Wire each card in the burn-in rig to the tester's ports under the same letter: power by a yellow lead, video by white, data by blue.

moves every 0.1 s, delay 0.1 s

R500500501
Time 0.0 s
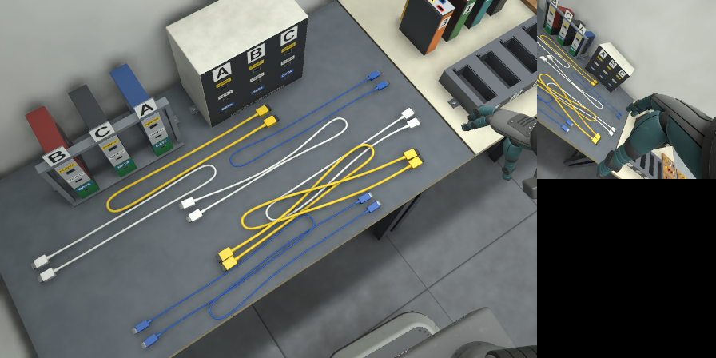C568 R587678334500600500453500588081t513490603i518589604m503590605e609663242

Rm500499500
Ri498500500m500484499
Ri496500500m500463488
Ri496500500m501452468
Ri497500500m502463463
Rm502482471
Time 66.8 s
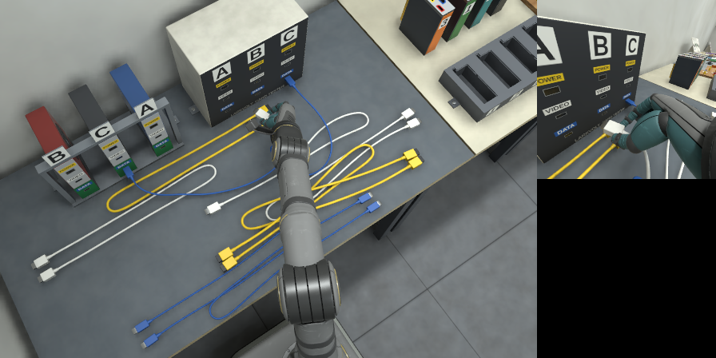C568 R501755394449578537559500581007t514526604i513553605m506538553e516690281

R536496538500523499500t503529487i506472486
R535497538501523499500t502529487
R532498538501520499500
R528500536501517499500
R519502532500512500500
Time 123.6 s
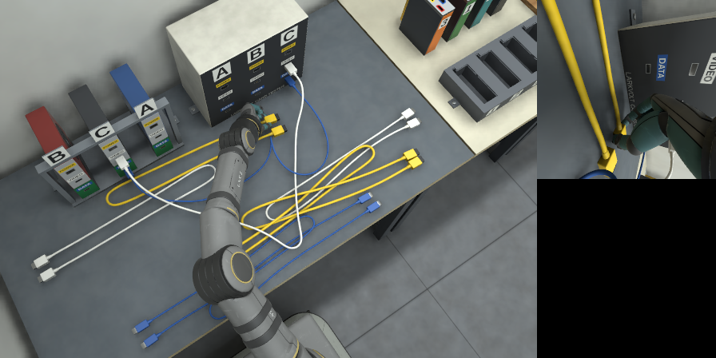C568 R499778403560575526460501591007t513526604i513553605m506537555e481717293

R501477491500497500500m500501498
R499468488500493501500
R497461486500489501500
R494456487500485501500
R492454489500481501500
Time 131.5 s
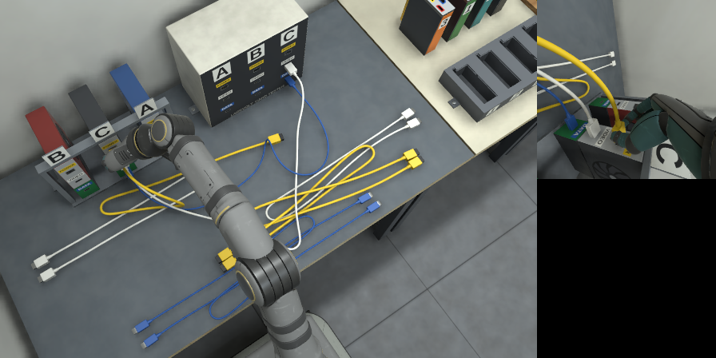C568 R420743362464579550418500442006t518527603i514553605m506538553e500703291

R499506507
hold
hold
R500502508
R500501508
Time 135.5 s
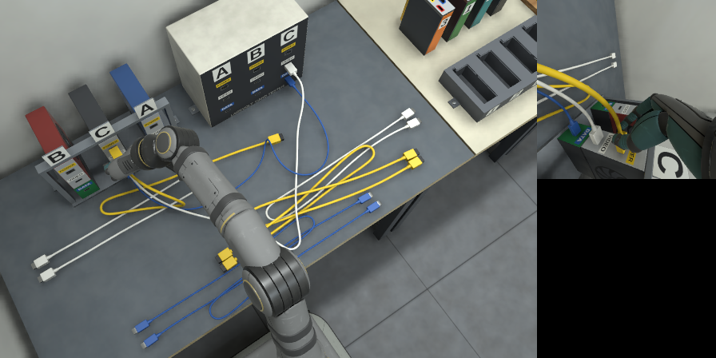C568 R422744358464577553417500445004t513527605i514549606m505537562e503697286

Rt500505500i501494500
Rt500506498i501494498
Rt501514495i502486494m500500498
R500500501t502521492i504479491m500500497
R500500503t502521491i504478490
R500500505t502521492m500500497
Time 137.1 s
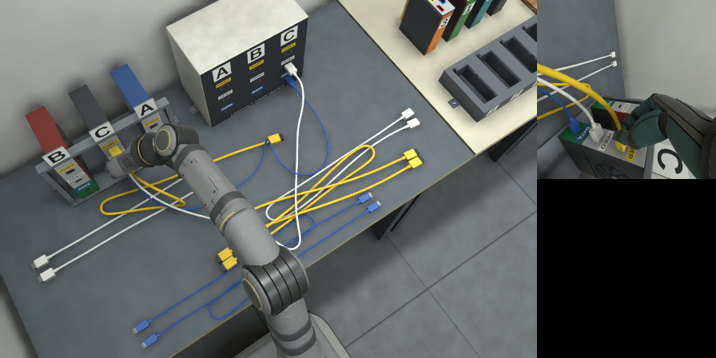C568 R422743359465577553417500445000t514530605i515545606m505537554e503699287

hold
R500500501
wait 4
Rt501513495i502487495m500499502
Rt499499499i499503499m500500505
Rt499489500i498514500m500498507
Rt498488500i498516499m500499507
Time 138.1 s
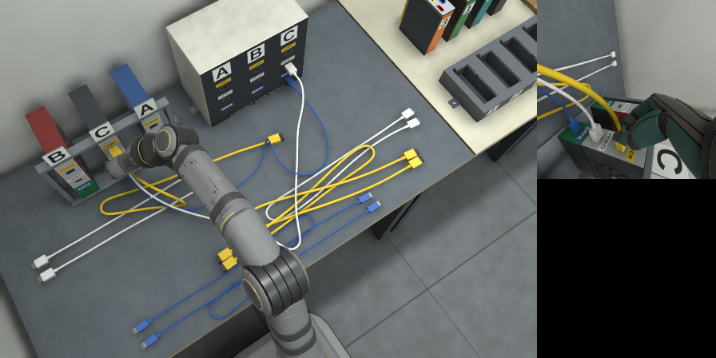C568 R422743359465577553416500445000t514529605i515546606m505537556e503698287

Rt499488500i498515499m500500502
Rt500495500i499507500m500500502
Ri499502500m500500502
Ri500499500m500500502
hold
R501498499
R502495497
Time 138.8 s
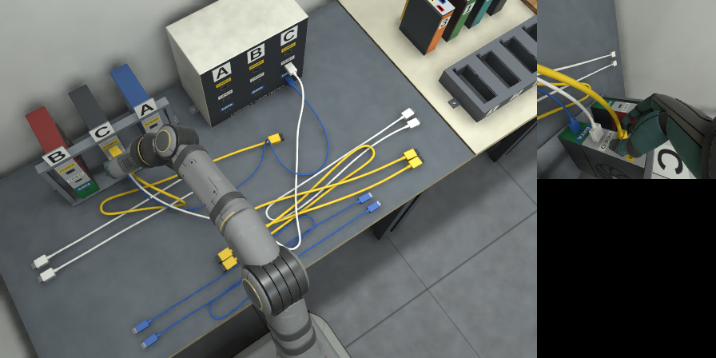C568 R421743359465577553416500445018t513518605i513561605m505536562e503698287

R504491494
R508485488
R511480483
R514476479
R515475479
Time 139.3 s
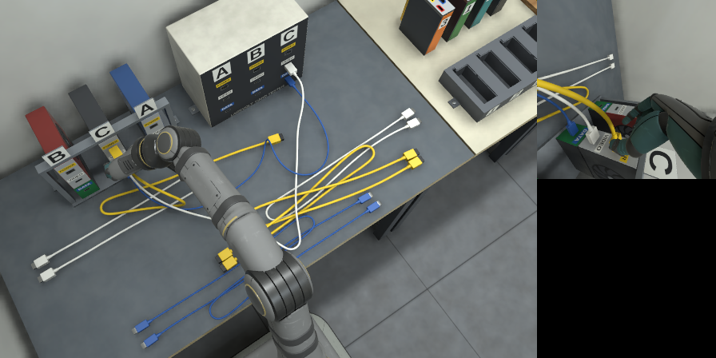C568 R423740356465577554416500445018t513518605i513561605m505536562e505695283

R513478482
R510483487
hold
R503496497
hold
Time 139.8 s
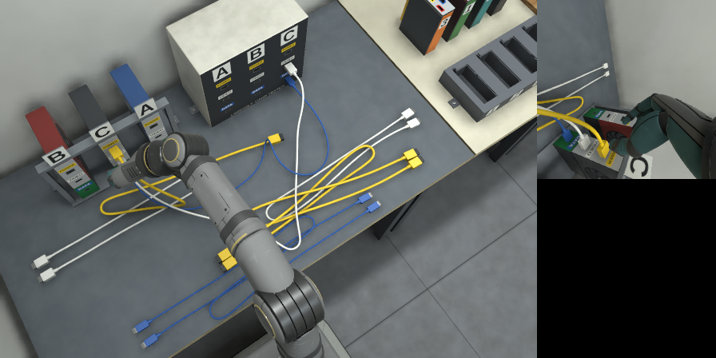C568 R428732349465577554416500445018t513518605i513561605m505536562e508690276

hold
hold
B500498500
B500491500
B500480500
B500468499
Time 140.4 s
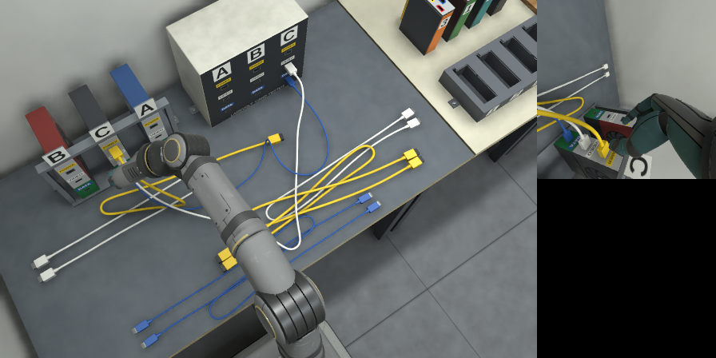C568 R429732349465577553416500445018t513518605i513561605m505536562e509690276

B500458499
R501499501 B500449499
B501441499
B501435499
B500430499
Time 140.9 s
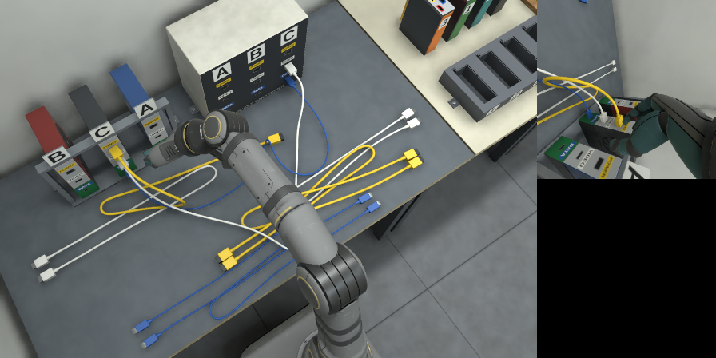C568 R447731362465577554416500445018t513518605i513561605m505536562e527690288

B500428499
B500426498
B501427498
B500430499
B500435499
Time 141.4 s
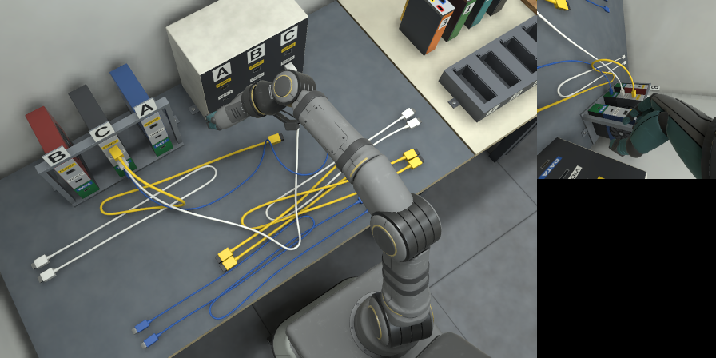C568 R478731382465577554416500446018t513518605i513561605m505536562e558690308

B500440499
B501447499
B501456499
B500467499
B500478500
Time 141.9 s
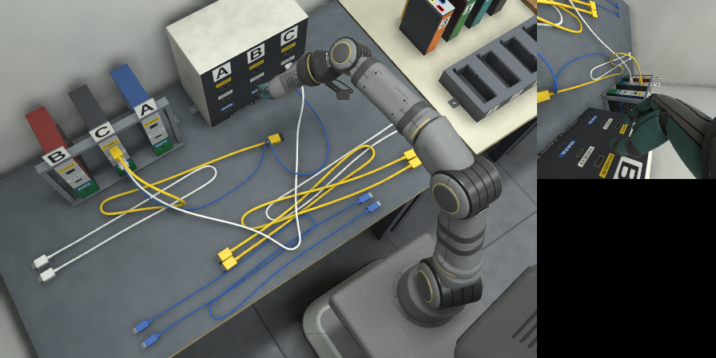C568 R503731399465577554416500446018t513518605i513561605m505536562e582690324

B500489500
hold
hold
hold
hold
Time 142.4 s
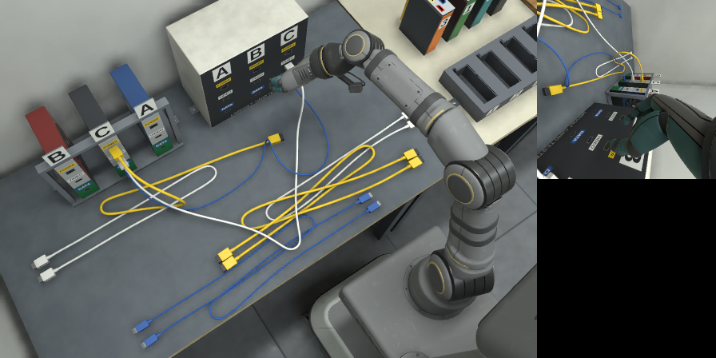C568 R507731402465577554416500446018t513518605i513561605m505536562e587690327

R499500499500502500500
R497500497500505500500
R493500493500510500500
R490499490500515500500
R486500486500519500500
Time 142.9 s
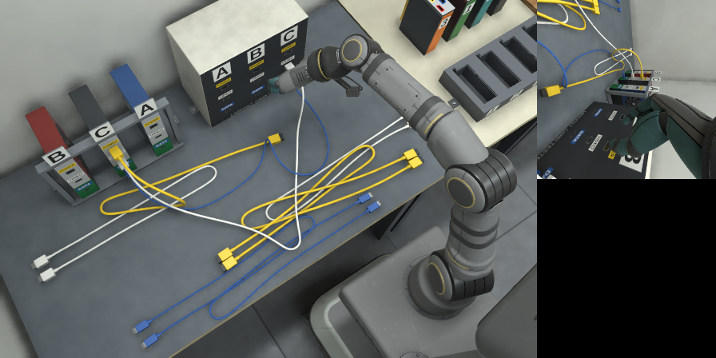C568 R506732401469577556412500452018t513518605i513561605m505536562e587689326

R484499484500523500500
R483500483500525500500
R483500483500525500500
R483501484500525500500
R484501484500525500500
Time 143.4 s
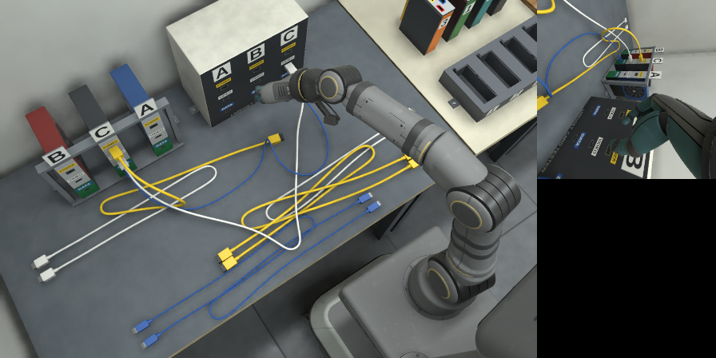C568 R501732395489577563402501481018t513518605i513561605m505536562e586687317

R485505487500525501500
R488509490500525501500
R491514493500525501500
R493518495501526500500
R494520497501526500500
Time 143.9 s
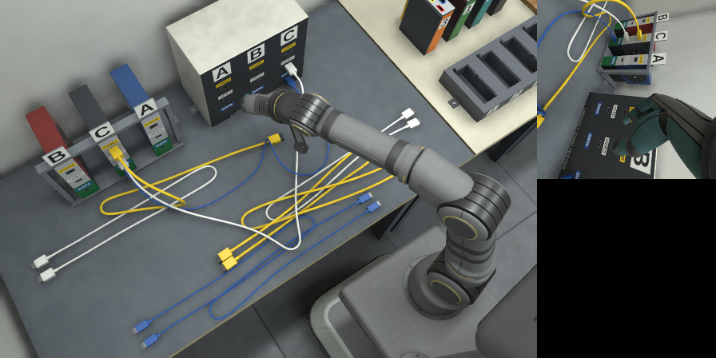C568 R496735390510577563401501515018t513518605i513561605m505536562e581687313

R494521498501526500500
R494521498501526501500
R495522498501526501500
R495522498501526501500
R495522498500526500500
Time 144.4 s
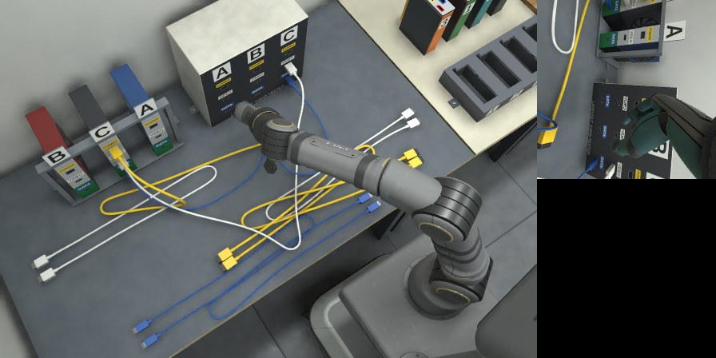C568 R494744388531577556413500549018t513518605i513561605m505536562e572690313

R495522498500526500500
R495522498500526500500
R496523498500526500500
R495523498500526500500
R496523499500526500500
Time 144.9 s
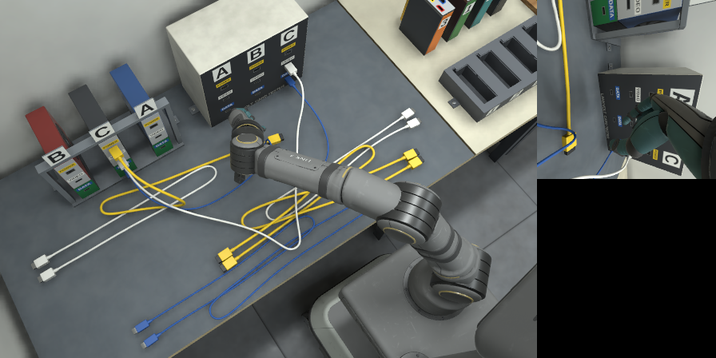C568 R493753387549577541435500576018t513518605i513561605m505536562e559697315

R496523499500525500500
R497523498500522500500
R497522498500518500500
R497518498500512500500
R498514499500507500500
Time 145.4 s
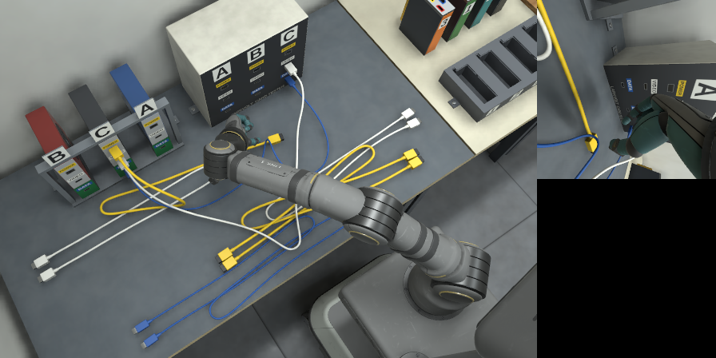C568 R491762385559577524462500593018t513518605i513561605m505536562e547710317

hold
R500504500
hold
hold
hold
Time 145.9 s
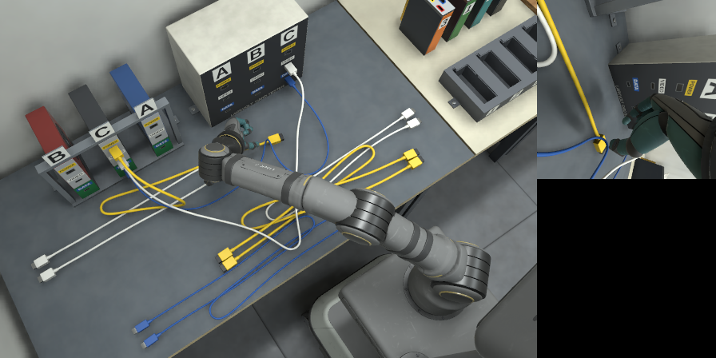C568 R491765385560577522466500594018t513518605i513561605m505536562e544714318

R508499503
R517498506
R528497510500501500500
R534498513
R531505512
R523513509
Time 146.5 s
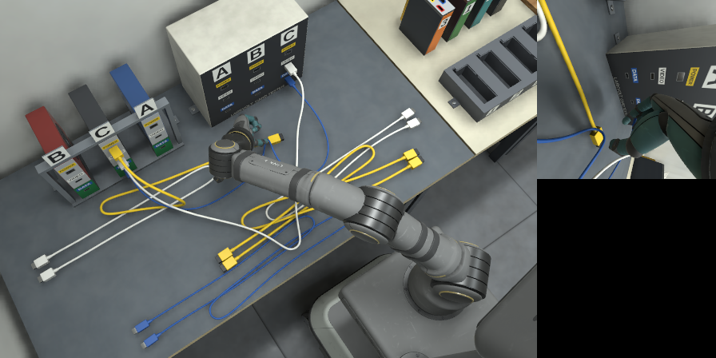C568 R497765387561577522467500594018t513518605i513561605m505536562e548709318

R511522504
R503526501
R498527499
R496524499
R496518499
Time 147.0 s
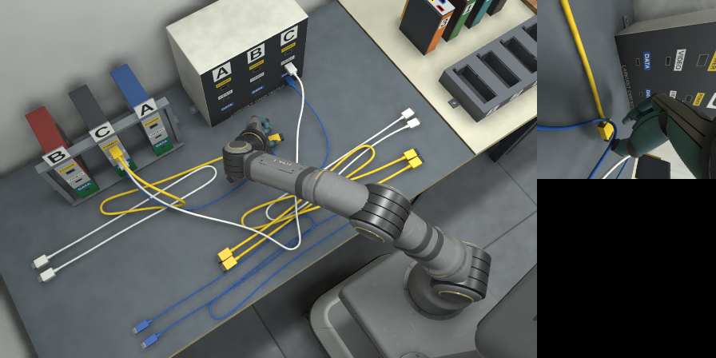C568 R502772389561577521467500594018t513518605i513561605m505536562e549708318

R497512499
R498507500
R499503500
hold
Rt500504499i500498500
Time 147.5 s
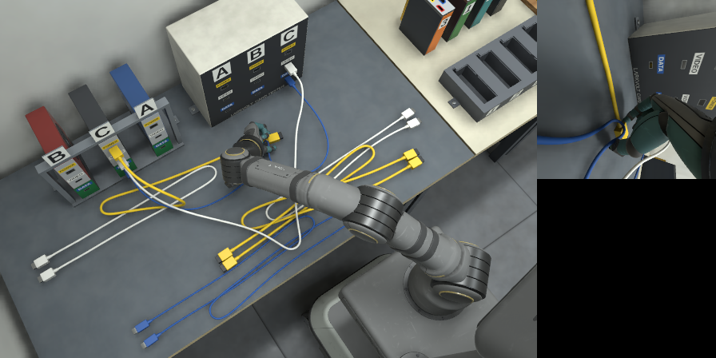C568 R501778389561577521467500594018t513518605i513561605m505536562e547710318

Rt500506500i500496500
Rt500505500
Rt500504500i500496500
Rt500504500i500496500
Rt500504500i500496500
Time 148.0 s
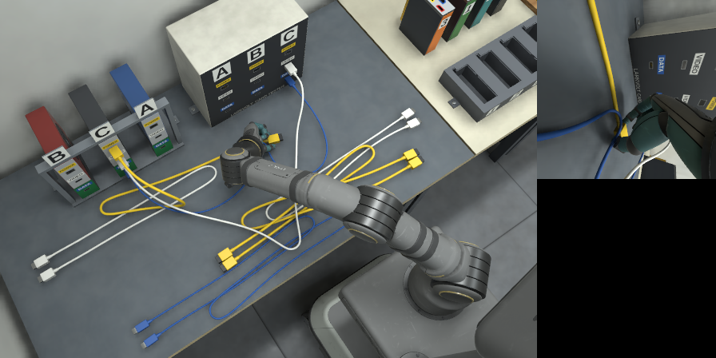C568 R501778389561577521467500594011t513523605i513558605m505536562e547710318

Rt500504500i500498500
Rt501505499i501494499
Rt502517494i503483494m500500498
Rt503527489i504473489m500500497
Rt503529487i504471487
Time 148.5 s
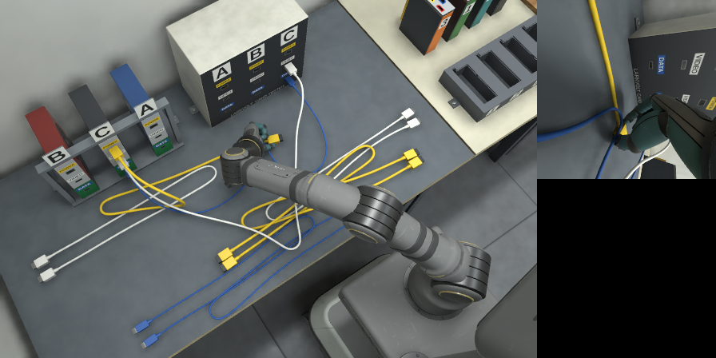C568 R501778389561577521467500594007t513526605i513555605m505536562e547710318

Ri504472487m500500497
Rm500500497
hold
Ri505472487m500500497
hold
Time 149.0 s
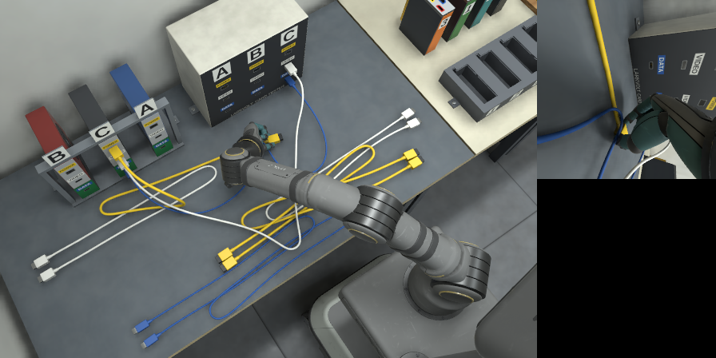C568 R501778389561577521467500594006t511527604i513554605m505536557e547710318

hold
R501497501t505529487m500500498
R501493501
R502485502500499500500
R503478503500497500500m500501499
R505471504500493500500
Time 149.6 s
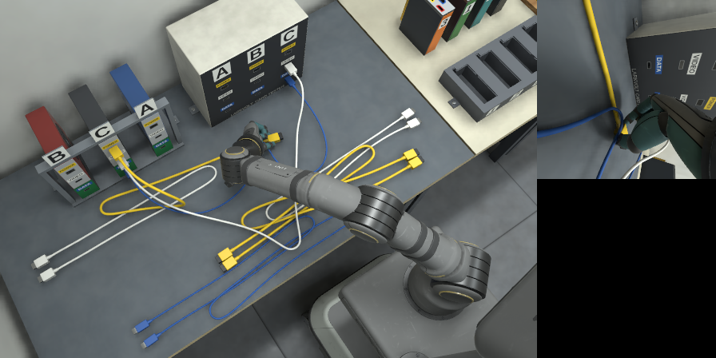C568 R501776389561577522467500594006t512527604i513554605m505537554e547710318

R506467505500488501500
R506466506499483501500
R506466506499479502500
R506468505499476502500
R507469505499475502500
